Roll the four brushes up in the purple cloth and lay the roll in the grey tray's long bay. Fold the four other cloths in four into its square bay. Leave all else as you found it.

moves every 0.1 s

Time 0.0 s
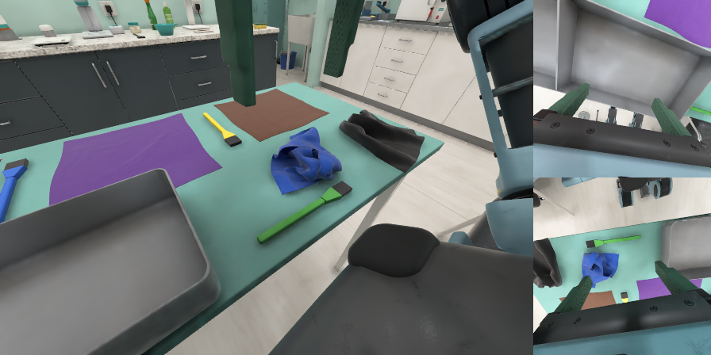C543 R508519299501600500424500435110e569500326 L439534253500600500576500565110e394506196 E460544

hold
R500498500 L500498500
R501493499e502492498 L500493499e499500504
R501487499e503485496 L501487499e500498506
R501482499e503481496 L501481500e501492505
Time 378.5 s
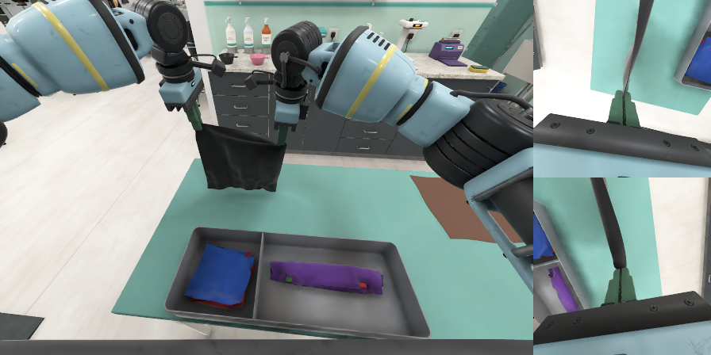C546 R510579355494599513510487599002e573541302 L453572361501599512490512401002e407527293 E500546

R499518491499500500500 L498519490
R499517486 L498517486
R499516484 L498516484
R499516484 L499516484499500500500
R498516484499500500500 L498515484498499500500e489503495
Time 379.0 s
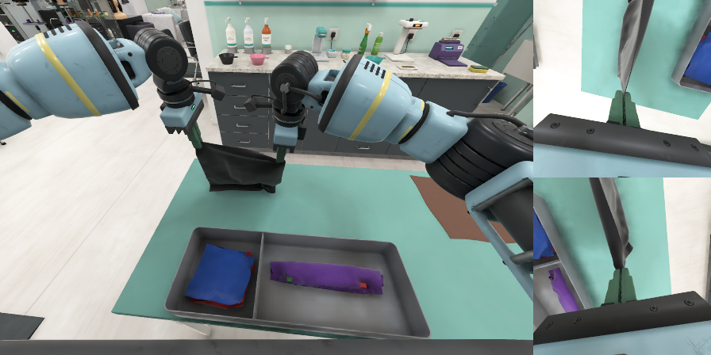C546 R510588348494599513510488599002e577547302 L453581354501599512490512401002e400532291 E500546

R498515483498500500500 L498515483
R498515482498500500500 L498514482498500500500
R498514482498500500500 L498515482
R498515483498500500500 L498515483498500500500
R499516483498500500500 L498516483498500500500
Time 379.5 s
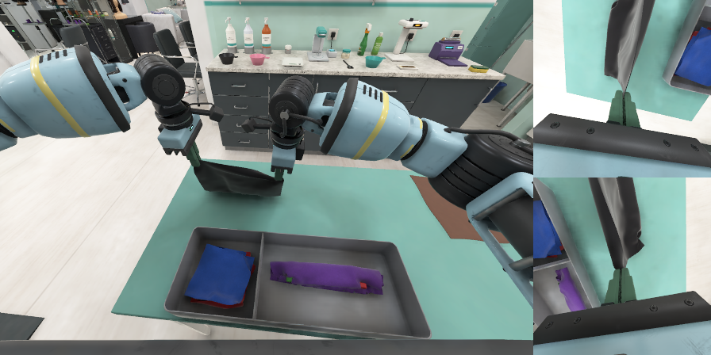C546 R509596338494599510510491599002e580552301 L452589344501600509490509401002e394534288 E500546

R499516483497500500500 L498515483498500500500
R498516483497500501500 L498515483498500500500
R498515484498500501500 L498516483497500500500
R498516483498500500500 L498516483497500500500e494503496
R498515483497500500500 L498515484497500501500
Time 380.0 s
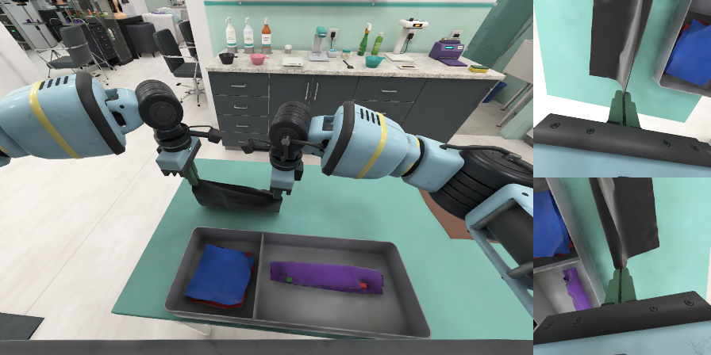C546 R508605329494600506510495599002e583557300 L451598335501600505490505401002e390538285 E500546

R498515484497500500500 L498515484497500501500
R499515485497500500500 L498515484497500500500
R499512487497500501500 L498512487498500500500
R499509490 L499509490498500500500
R499506493499500500500 L500506493
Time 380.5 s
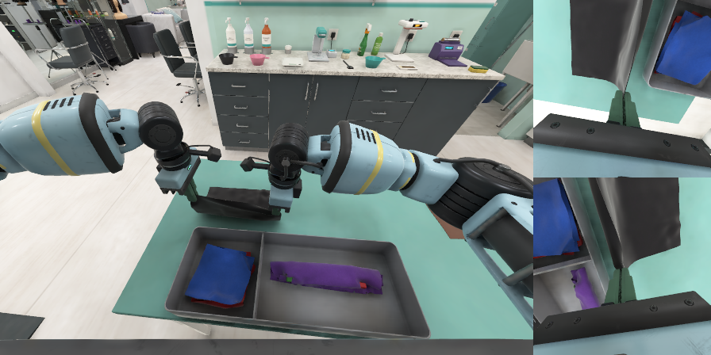C546 R507612322493600501509500600002e584562299 L450605328500600501490501401002e387541284 E500546

R499503496 L500503497
hold
R500500500
hold
hold
R500500505499500500500 L500500504499500500500
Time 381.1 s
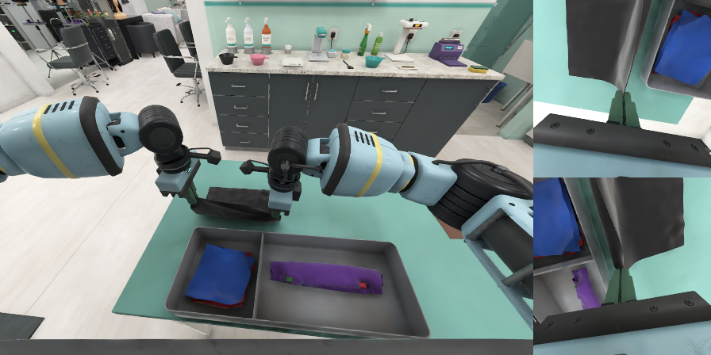C546 R507613321493600501509500600002e584562299 L450606327500600500490500401002e387541284 E500546

R500501510498500500500 L500501510497500501500
R500502515498500500500 L500503515496499501500
R500503519498500501500 L500505519496499501500
R499504520498500501500 L499506520496500500500
R499505518498500500500 L499506520496500500500
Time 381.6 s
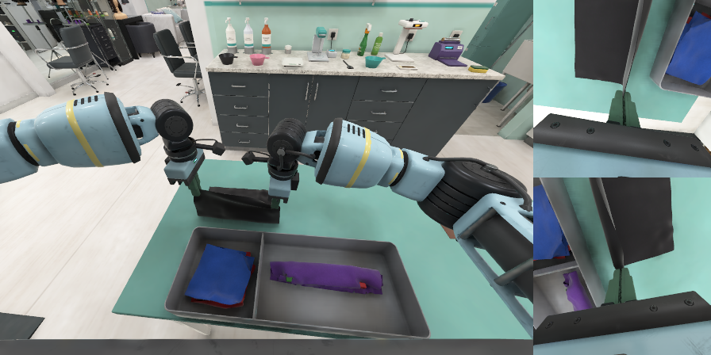C546 R507614330492600496509504599002e581563299 L450608336500600492491492401002e393543288 E500546

R499506517497500500500 L500507519496500501500
R499507516 L500508519496500501500
R499508515498500500500 L500510519496500501500e518504509
R500509514498500500500 L499511518496500500500e519504509
R499509513498500500500 L499512517497500500500
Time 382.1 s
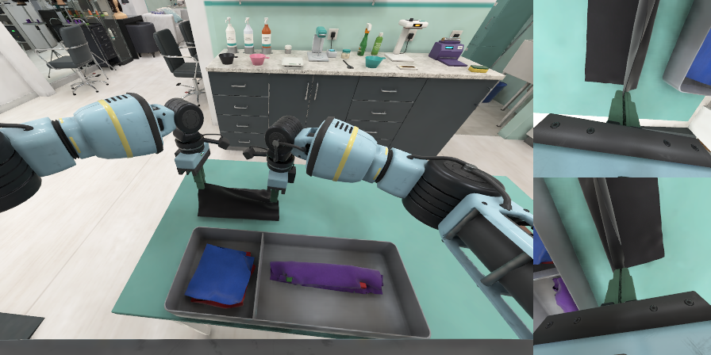C546 R506618338492599492509509599002e575564300 L449613346499599484491484402002e403546293 E500546

R499510513498500501500 L500513516497500500500
R499512513497500501500 L500515515497500501500
R499512513497500500500 L500515516497500501500
R498513512498500500500 L499516515497500501500
R499514511499500500500 L499516513497500500500
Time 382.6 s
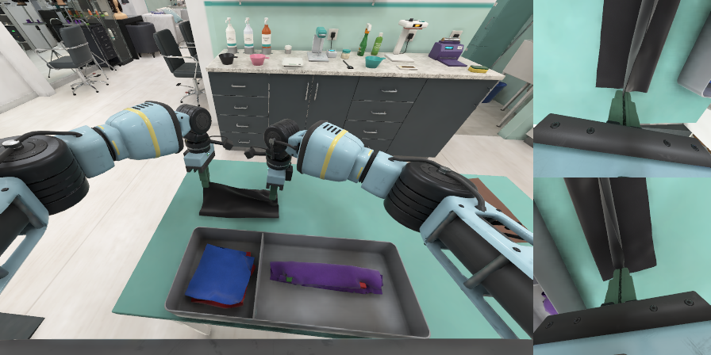C546 R506625345492599487509514599002e567565300 L449621354498598478491478403002e415552298 E500546

R500513509 L500515511498500500500
R500513507 L500514509
R500511505 L500511506499500501500
R500508503 L500507504
L500504502
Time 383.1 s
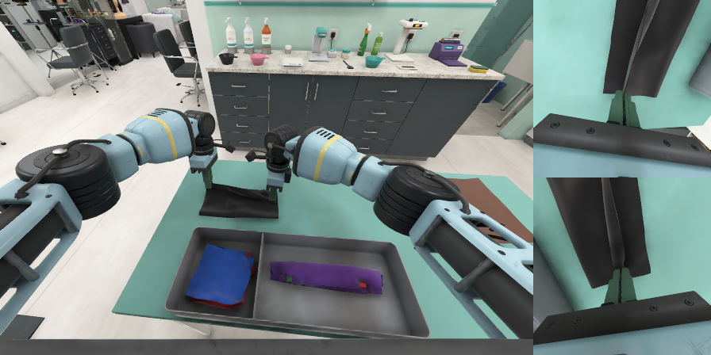C546 R506631348492599487509514599002e563567300 L449627357497597476491476403002e425557299 E500546

R500501500
L500500500
hold
hold
R500501501500500500510 L501500501500500500510
R500502502500500500516 L501501502500500499514
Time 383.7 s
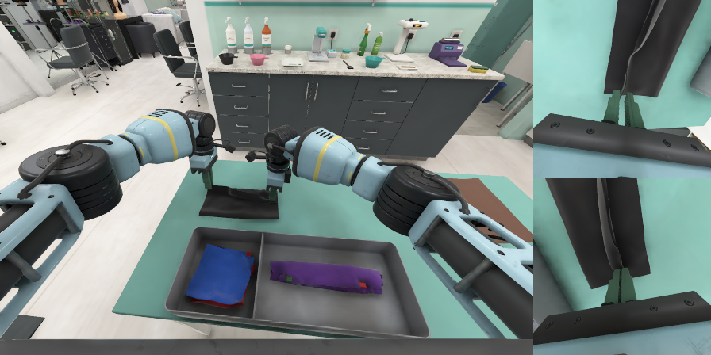C546 R506631348492599487509514599002e563568300 L449627358497597476491476403016e426557300 E500546

R500502502
R500502503500500500528 L500501502499500500509
R500501504 L500500502500500500500
R500500504500500500520 L500499501501500500506
R501496504501500500500 L498496502502500500500
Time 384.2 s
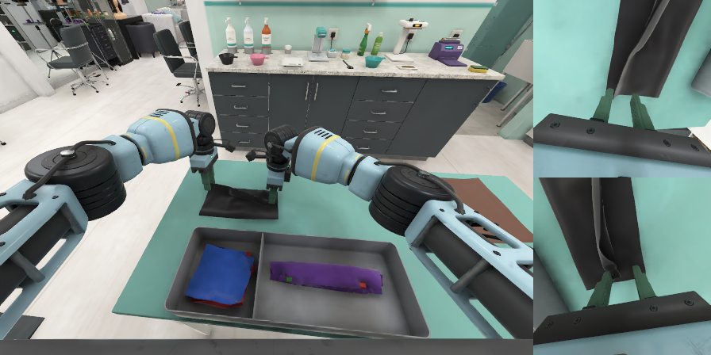C546 R506631350492599487509514599038e560567300 L449627359498597476491476403031e427558300 E500546

R501492504502500500500 L497492503503500500500
R502487504503501501500 L497487502503500500500
R501483502 L498484502503500499500
R501481499502500502500 L499484501504500499500
R499481496503500502500 L501486499504500499504
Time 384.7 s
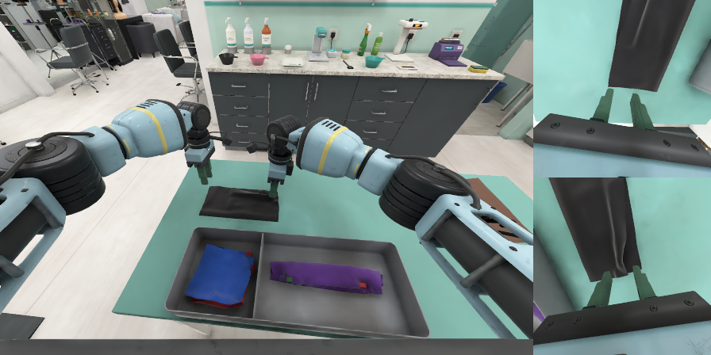C546 R506623351489599491509510599038e565564301 L448620360499599483491483402031e420553299 E500546

R499481494504500502500 L501487498504500498500e482488497
R498483492505500502500 L502488497505500498500
R498486491505500502500 L502492496505499498500
R497489491504500501500 L503494496504499498500
R497492493502500501500 L502496497503500498500
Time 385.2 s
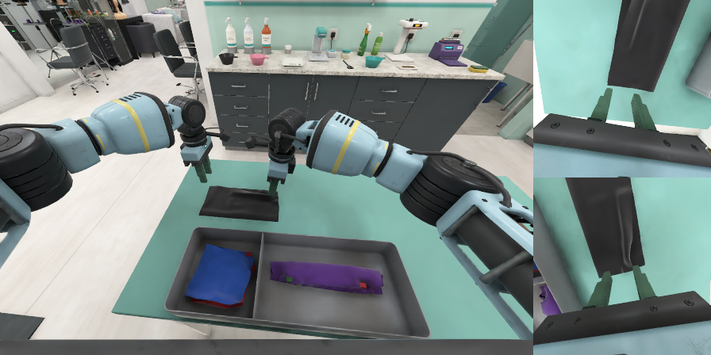C546 R505615346487599500509501600038e573562301 L449615358502600491491491401035e411548297 E500546

R498495495502500501500 L501497498
R499497497
hold
L500500500
hold
R500500499500501500500
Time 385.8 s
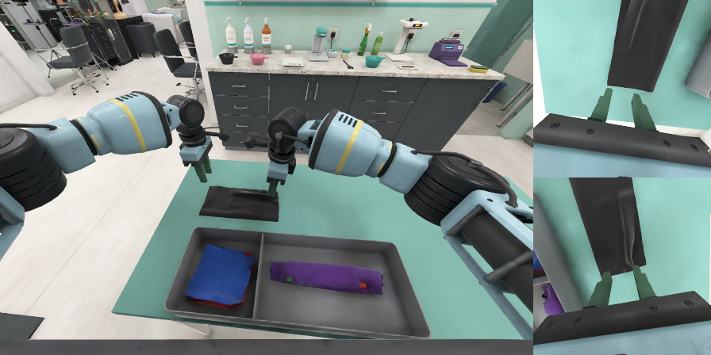C546 R505614345486599501510500600038e575562300 L449614358503600492491492401035e409548296 E500546

R498500496500504500500 L502500502501504499500
R496501493500508500500 L505500504501508498503
R493501489500512501500 L508501506501512498500
R491501487500515501500 L509501508502515498500
R491501486499516501500 L510501508502516498500
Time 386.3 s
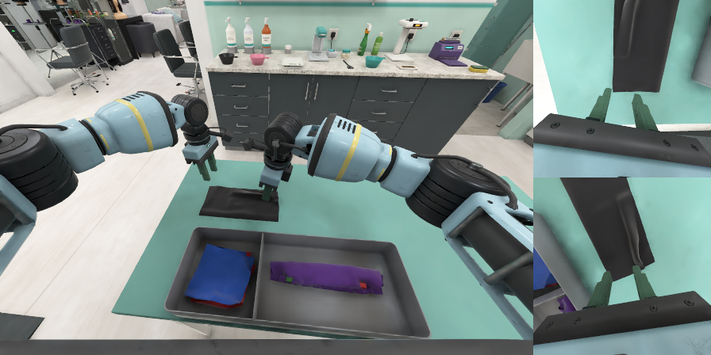C546 R501614340486599504529500596038e576563300 L453615361505600494471495404038e412549297 E500546

R491501486500516501503 L510501507501516498500
R490502487500516500500 L511502506501516498500
R490502489500516500500 L510502505501516498500
R490502490500516501500 L510502504501517498500
R490502492500517501500 L510502504501517498500e512500502
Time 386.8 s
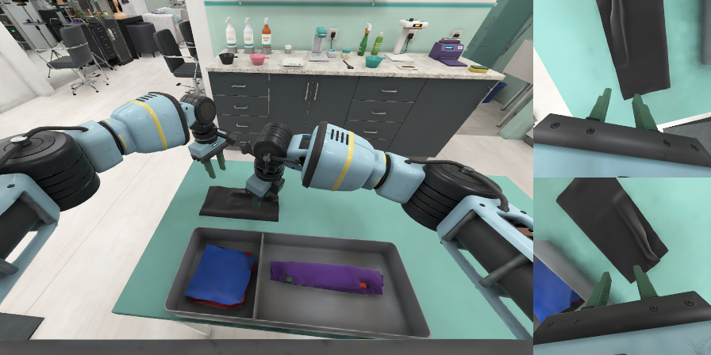C546 R496615334487599509557500582041e575565300 L458616363506600493443498418038e419551299 E500546

R490502493500517501500 L511503503501516498500e512500502
R490503495500516501500 L510503502501516498500e511501502
R490504497500516501500 L510503501500516498500
R490503499501517500500 L510503501500516499500
R490503499501517500500 L511504499501517499500
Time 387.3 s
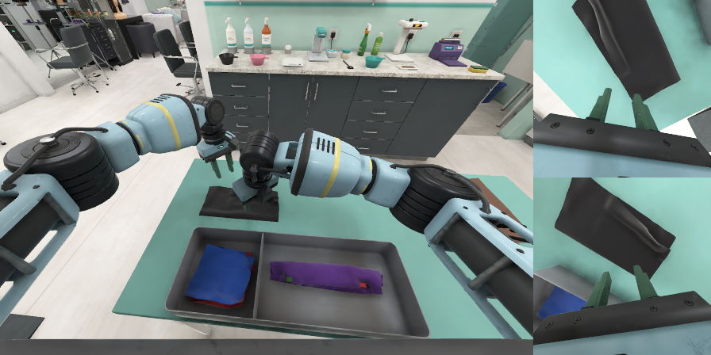C546 R491617332490598514580500561041e570566300 L464618364507599491421500439038e426552300 E500546

R491504500501516501500 L511505498501517499500
R490505501500516501500 L510505498500516499500
R490506501501516500500 L510506498499516499500
R489507501501517500500 L510507497499516499500
R490508502501517500500 L510508495499516500500
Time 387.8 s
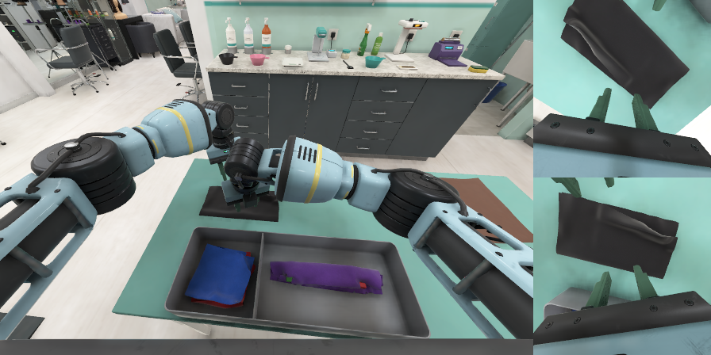C546 R485620333494598518594500533041e563569300 L469621363506599488406502466038e432555301 E500546

R490508503501516500500 L510508494499517500500
R490509503502516500500 L510509494499517500500
R490510503502516500500 L511510493499516500500
R490510503502516500500 L510510493499516500500
R490509504501515500500 L509509493499515500500
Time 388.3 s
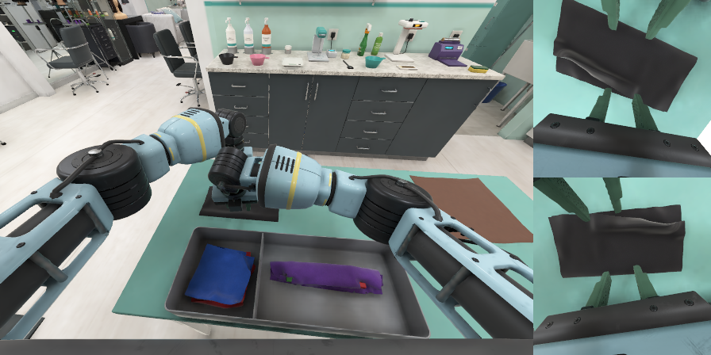C546 R480626334500598522600499504041e554571298 L475626359502599485400501496038e438558300 E500546

R492508504501513500500 L508508493499512501500
R494506504501509500500 L506506494499509501500
R496504503501506500500 L504505496499507500500
L502503498
R499501500
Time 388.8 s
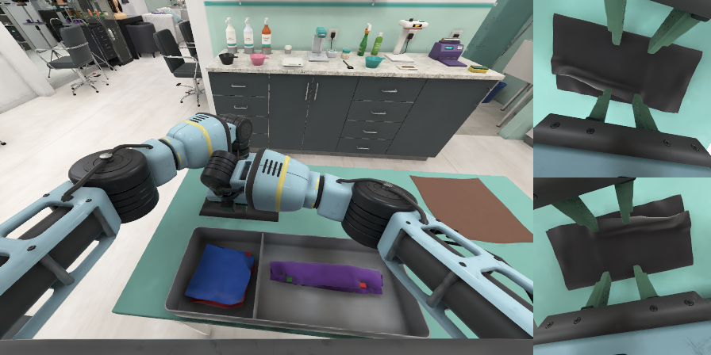C546 R478628336503597523600499491041e548572297 L477628357499599483400501509038e441559300 E500546

hold
hold
R501504499 L499504499
R502509499501501500500 L499509499500500501500e502501500
R503511499 L499511499
R503510499 L500509499
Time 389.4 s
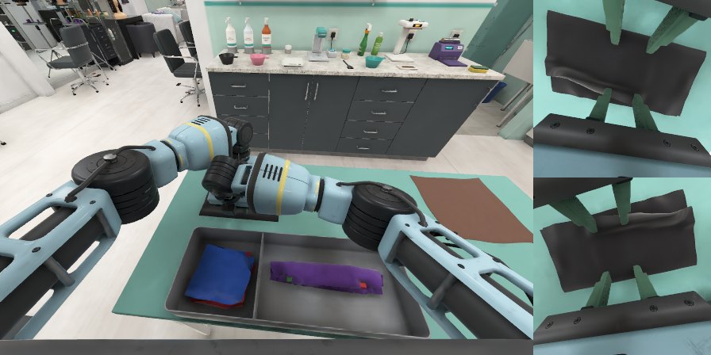C546 R478631335503597523599499490041e548574296 L477631357498599483400500509038e441560300 E500546

R502506500 L500506499499501500500
hold
L500500500500500500500
hold
hold
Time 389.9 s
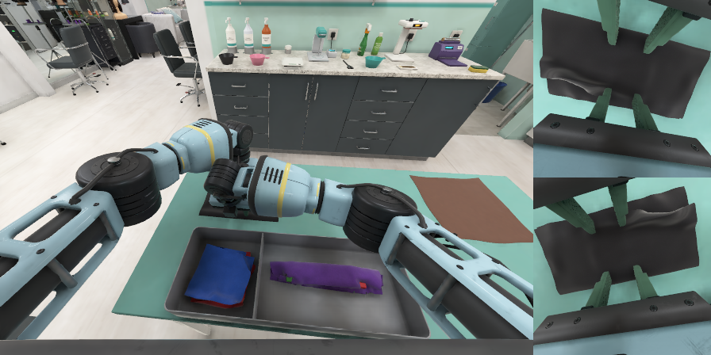C546 R479632335503597524599499490041e549575296 L477633356498598483400500510038e442561300 E500546

hold
R500501500 L501501500
R500503500 L500503499
R500504501 L500504499
R500504501500500500497 L500504500
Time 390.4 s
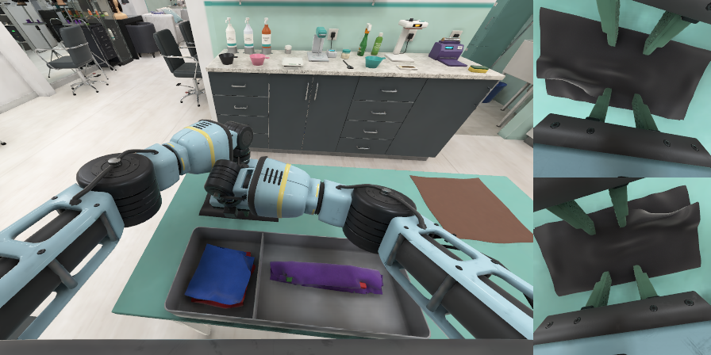C546 R479634336503597524599499490041e549575296 L477634356498598483400500510038e442561300 E500546

R500503501500500500509 L500504499
R500503501
hold
hold
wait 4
R501504500500500500496 L500504500499500500497
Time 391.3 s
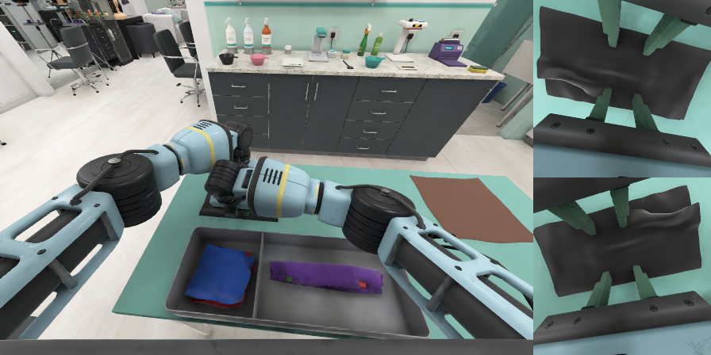C546 R479634336503597524599499490037e548575296 L477634356498599483400500510038e442562300 E500546

hold
L500504499
L500504499500500500500
R500503500500500500496 L500504499500500500496
hold
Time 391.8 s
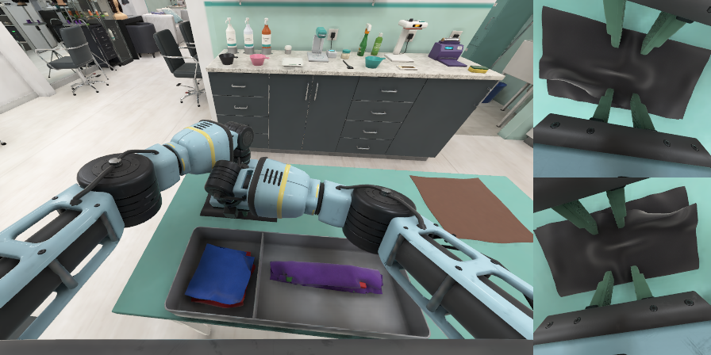C546 R479634336503597524599499490032e549575296 L477634356498599483400499510031e442562300 E500546

R500504501500500500497
hold
R501504500500500500497 L500504500499500500495
hold
hold
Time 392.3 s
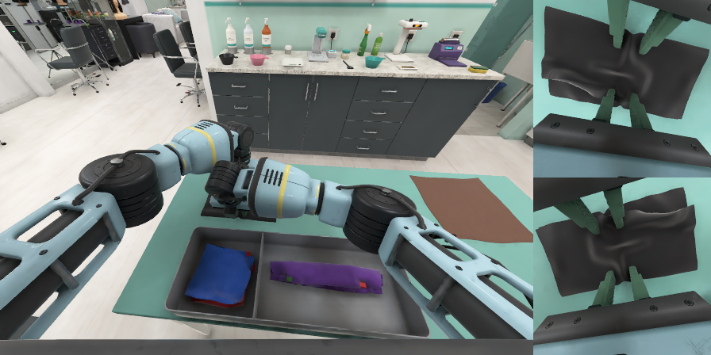C546 R479634336503597525600499490027e549575296 L477634356497599483400499510026e443562300 E500546

R500504500499500500500
R501504500499500500496 L500504500500500500496
hold
R501504500500500500497 L499504499500500500497
hold
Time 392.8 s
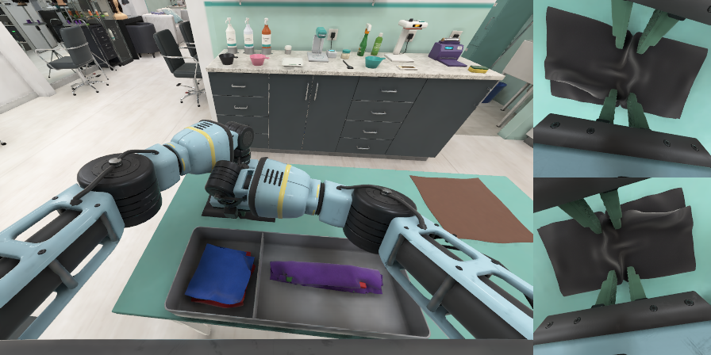C546 R479634336503597525600500490020e549575296 L477634356497599484400499510020e442562300 E500546

R500504501499500500497 L499504500499500500497
hold
hold
hold
R501504500500500500496 L500504500500500500496
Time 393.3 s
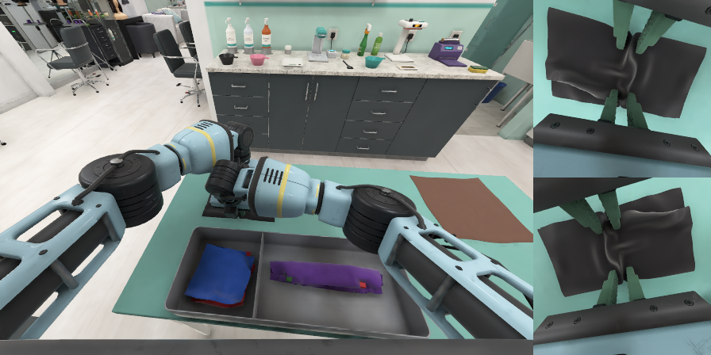C546 R479634336503597524600500490014e549575296 L477634356497599483401499510013e442562300 E500546

hold
R501504500500500500497 L500504500500500500497
hold
R500504500500500500497 L499504499499500500497
hold
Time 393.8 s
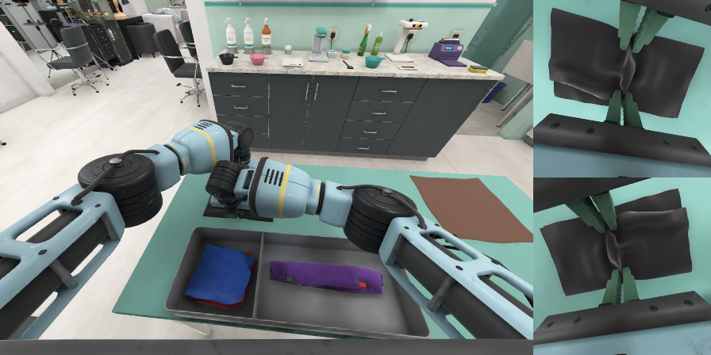C546 R479634336503597525600500490007e549575296 L477634356497599483401499510006e442562300 E500546

R500505500499500499497 L500504500499500500497
hold
R501504500 L500505500
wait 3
L500504500
hold
hold
R500497500499502500500 L501497499500501499500
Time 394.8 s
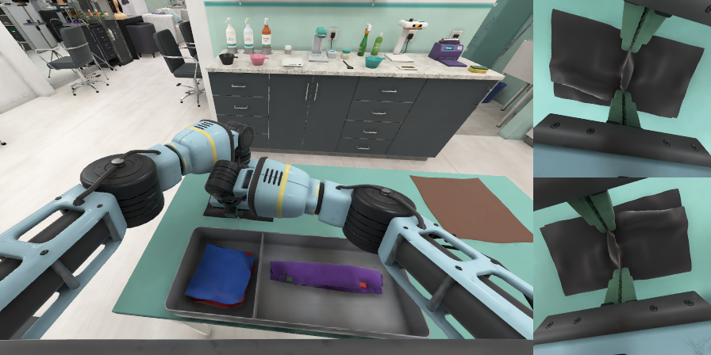C546 R479634336503597524600499490002e549575296 L477634356497598483401499510002e443562300 E500546

R499488500499503501500 L502489499499502499500
R497477501500502501497 L502478500
R499470500500500501500 L502470499499500499500e495481503
R501467498499495500500 L498468497499495500500e487479503
R503468497499490500504 L495468497499490500500
